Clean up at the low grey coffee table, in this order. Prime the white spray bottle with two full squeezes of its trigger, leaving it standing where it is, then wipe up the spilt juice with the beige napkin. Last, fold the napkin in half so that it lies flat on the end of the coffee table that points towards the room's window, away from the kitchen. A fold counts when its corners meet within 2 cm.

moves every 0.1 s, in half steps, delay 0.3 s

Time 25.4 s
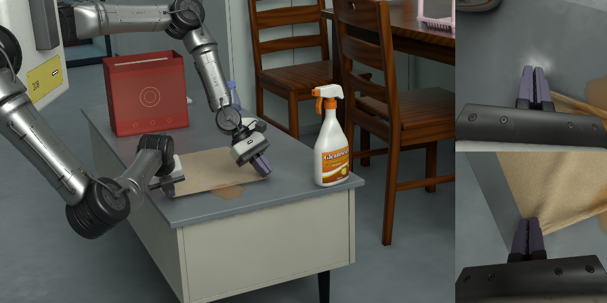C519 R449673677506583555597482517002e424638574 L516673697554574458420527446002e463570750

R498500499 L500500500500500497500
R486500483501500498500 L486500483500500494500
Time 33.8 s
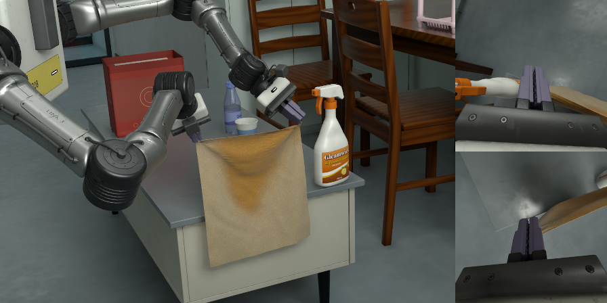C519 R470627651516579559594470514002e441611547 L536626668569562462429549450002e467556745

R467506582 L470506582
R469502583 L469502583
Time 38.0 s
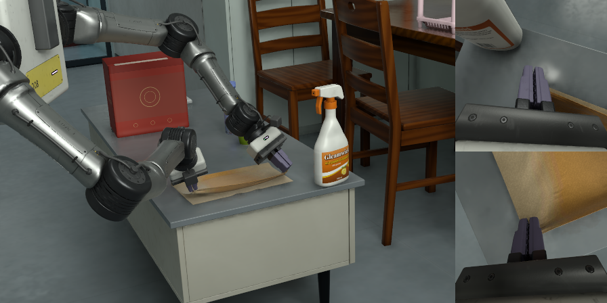C519 R465670669507583556596479520002e437625566 L530669690561568459425534444002e458584753

L500508500
hold
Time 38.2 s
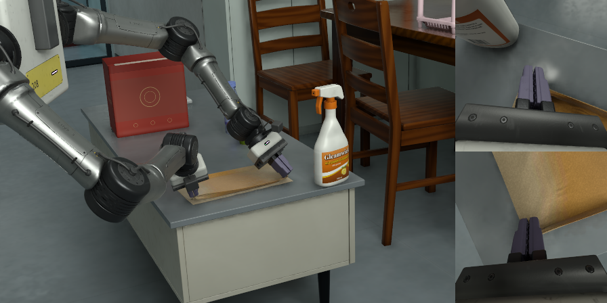C519 R465672669507583555596479520002e436626567 L530672690561568459424534444002e458586752

hold
R500500500
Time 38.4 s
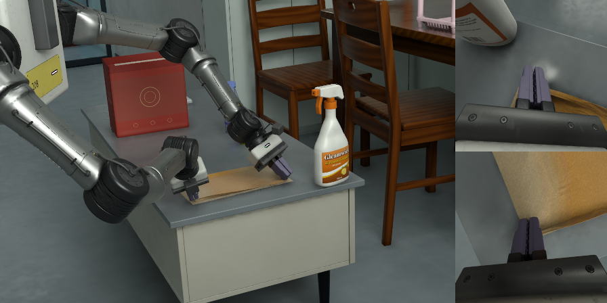C519 R465673669507583555596479520002e436626567 L530673690560569459424533444002e459586751

hold
L500502500
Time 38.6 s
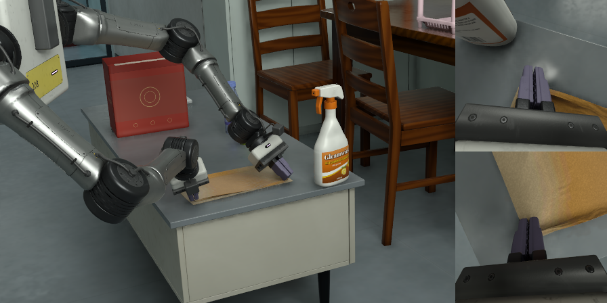C519 R465673669507583555596479520002e436626567 L530673690560569459424533444002e459586751

R500504500 L500504500
R500506500500500500512 L500506500500500500512
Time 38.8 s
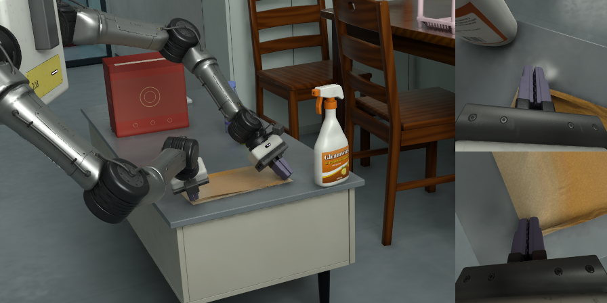C519 R465673669507583555596479520002e436626567 L530673690560569459424533444002e459586751

L500504500
L500502500
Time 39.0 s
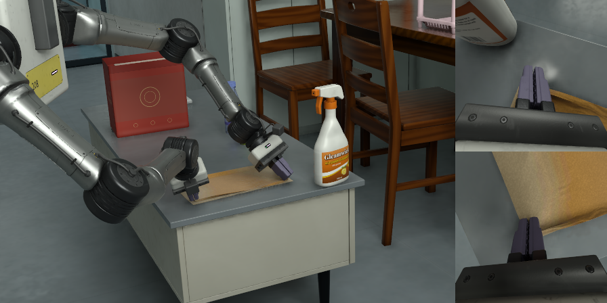C519 R465673669507583555596479520002e436626567 L530673690560569460424533444002e459586751

hold
hold
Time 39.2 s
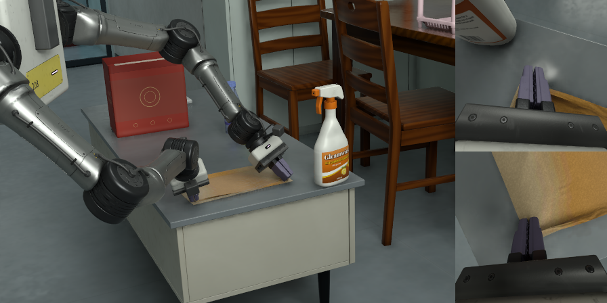C519 R465674669507583555596479520003e435626567 L530673690560569460424533444005e459587751

hold
hold
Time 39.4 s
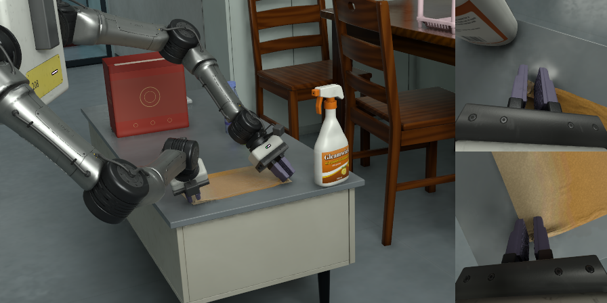C519 R465674670507583555596479520014e435626567 L530673690560569460424533444014e459587751

R498494499 L497494500
R498484499 L494482500
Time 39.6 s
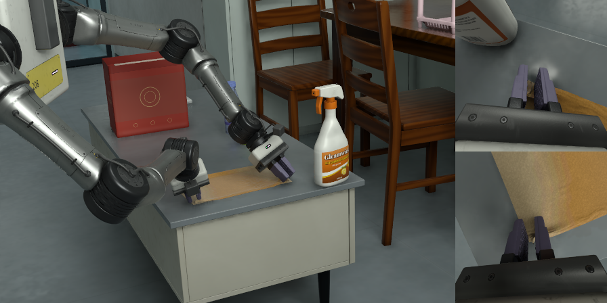C519 R465674669507583555596479520014e435626567 L530673690560569459424533444013e459587751

R500464500 L483460504
R501446498500500500526 L471442512500500500526e484456541
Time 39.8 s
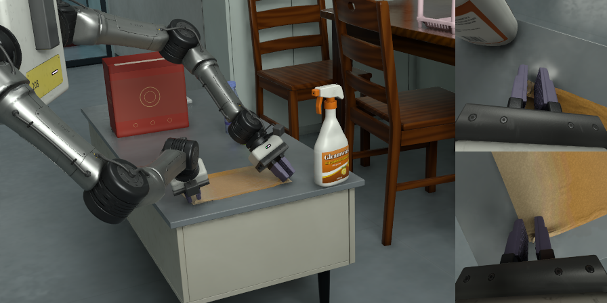C519 R465674669507583555596479520014e435626567 L530673690560569459424533444014e459586751

R495426493 L455426517
R487416484 L439420516
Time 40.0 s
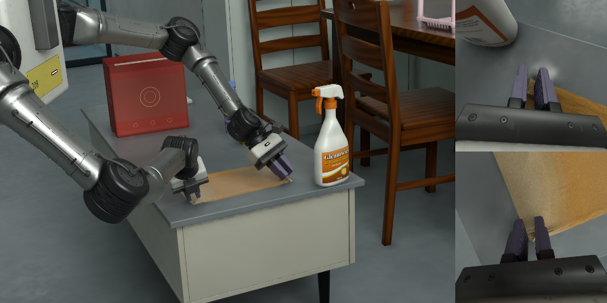C519 R465670669507583555596479520014e436625566 L529669690560569460424533444014e459583753

R481410476 L428414510
R479414469 L428418507
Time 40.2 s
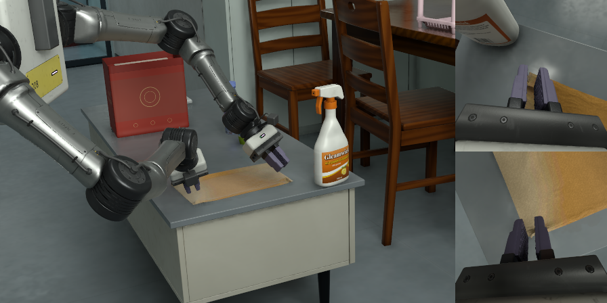C519 R465663669507583555596479520014e438623565 L524662692560569460424533444019e456578759

R481426473 L438430505
R487444481 L454444505
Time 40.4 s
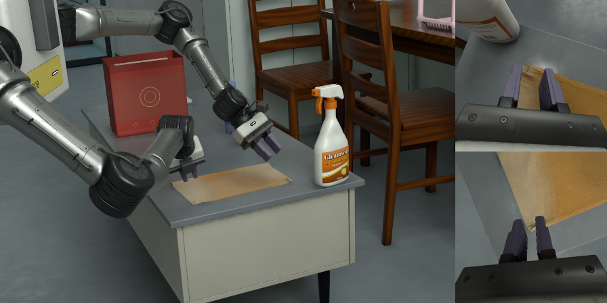C519 R463654666507583555596479520025e440620561 L517653693560569460424533444037e452571765

R494470492 L473468504
R497490497
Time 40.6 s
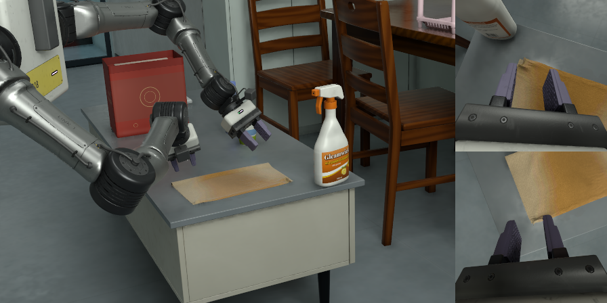C519 R460644663507583555596479520040e441617558 L509644694560569459424533444040e448566769

hold
hold
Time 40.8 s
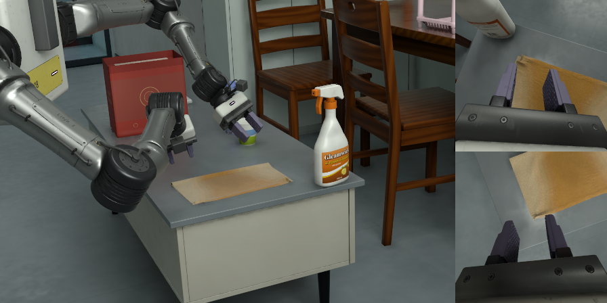C519 R460642662507583555596479520040e442616557 L507641694560569460424533444040e445563771

hold
hold
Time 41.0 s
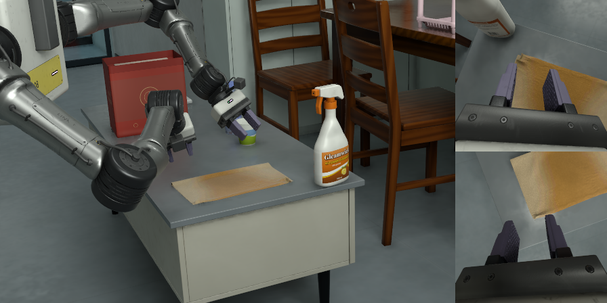C519 R460641662507583555596479520040e442616557 L507641694560569459424533444040e445563771

hold
hold
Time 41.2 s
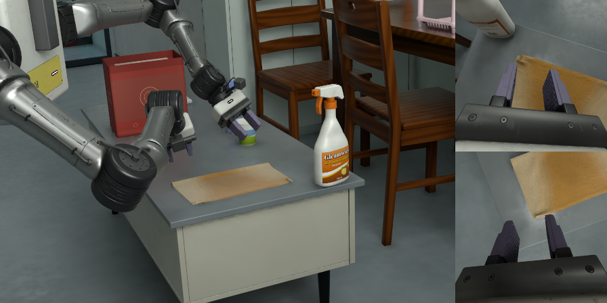C519 R460642662507583555596479520040e442616557 L507641694560569459424533444040e445563771

hold
hold
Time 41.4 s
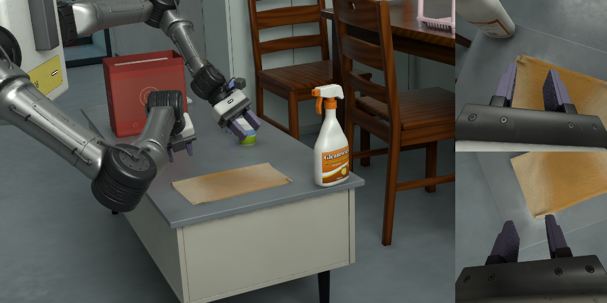C519 R460642662507583555596479520040e442616557 L507641694560569459424533444040e445563771

hold
hold
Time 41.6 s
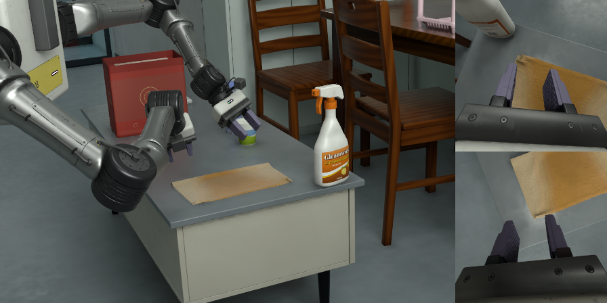C519 R460642662507583555596479520040e442616557 L507641694560569459424533444040e445563771

hold
hold
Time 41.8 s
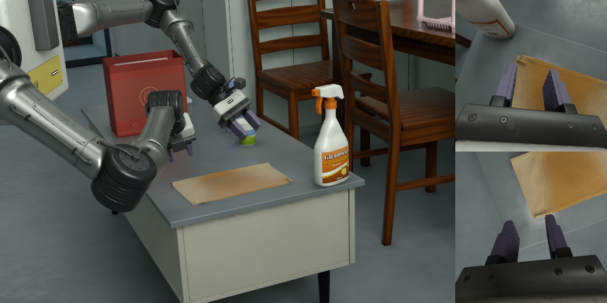C519 R460642662507583555596479520040e442616557 L507641694560569459424533444040e445563771

hold
hold
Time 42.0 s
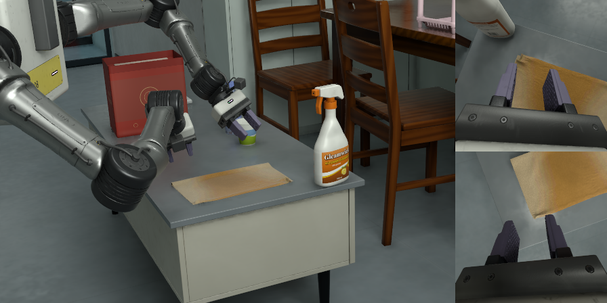C519 R460642662507583555596479520040e442616557 L507641694560569459424533444040e445563771

hold
hold
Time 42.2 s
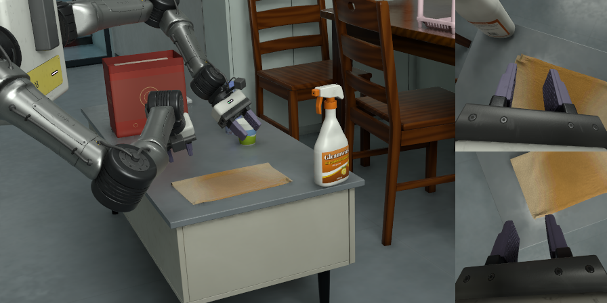C519 R460642662507583555596479520040e442616557 L507641694560569459424533444040e445563771

hold
hold
